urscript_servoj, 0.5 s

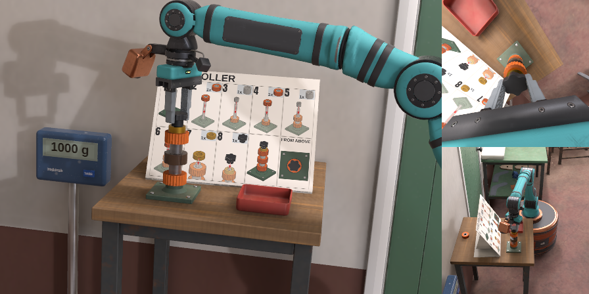R joints -12 28 57 0 95 17, 906 183 191, 0 0 -100, 8 100 0, 42. Base. Camera -6 1515 528, 49 -83 -24, -85 -52 6
servoj([-0.2141, 0.4843, 0.9944, -0.0028, 1.6540, 0.2984])
rq_move(158)
set_base([0.000, 0.000, 0.0000])

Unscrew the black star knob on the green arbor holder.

servoj([-0.2130, 0.4857, 0.9892, -0.0011, 1.6627, -0.9551])
rq_move(180)
set_base([0.000, 0.000, -0.0001])
